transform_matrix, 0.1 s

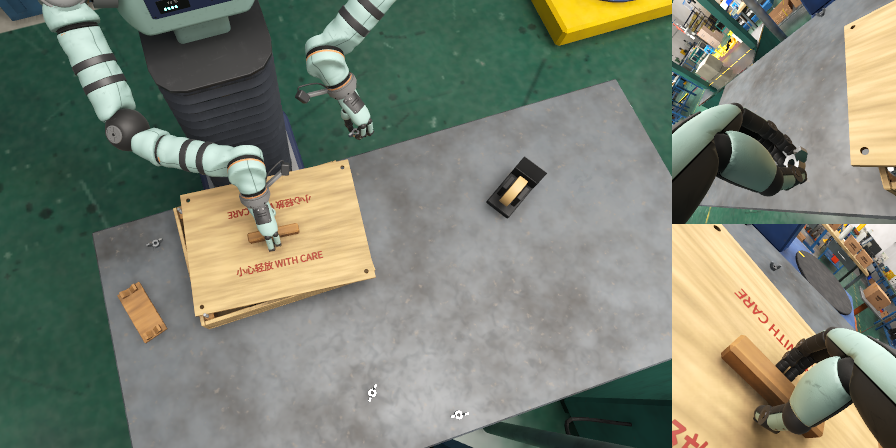R 574 25 959, 0 6 -100, 100 -10 -1, 38, tips 13 14 104, 17 65 105, 3 64 105. L 428 269 1054, 0 0 -100, -84 -54 0, 10, tips 13 -28 105, 18 -51 105, 4 -50 105. Base. Camera 945 44 2091, -29 10 -95, 31 95 1
right matrix: 0.097 0.995 -0.001 0.574 0.994 -0.097 0.058 0.025 0.057 -0.007 -0.998 0.959; gripper: 0.038; thumb: 0.013 0.014 0.104; index: 0.017 0.065 0.105; middle: 0.003 0.064 0.105
left matrix: 0.544 -0.839 -0.001 0.428 -0.839 -0.544 0.002 0.269 -0.002 0.000 -1.000 1.054; gripper: 0.010; thumb: 0.013 -0.028 0.105; index: 0.018 -0.051 0.105; middle: 0.004 -0.050 0.105
base: 0.000 0.000 0.000

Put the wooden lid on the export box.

right matrix: 0.105 0.994 0.002 0.574 0.993 -0.105 0.062 0.025 0.062 -0.004 -0.998 0.958; index: 0.018 0.065 0.105; middle: 0.003 0.064 0.106
left gripper: 0.000; thumb: 0.015 -0.046 0.098; index: 0.017 -0.038 0.100; middle: 0.004 -0.045 0.103
